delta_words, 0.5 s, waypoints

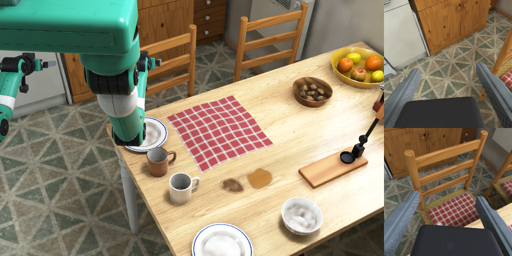R -142 929 1274, 3 54 84, 100 0 -3, 80. L -541 956 1287, 3 54 84, 100 0 -3, 80. Base. Camera 1190, 2 71 71, 100 -3 0

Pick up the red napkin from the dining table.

R right 37 down 23 near 4 tipnear 3 cw 4 L left 1 away 1 tipaway 0 B500500502
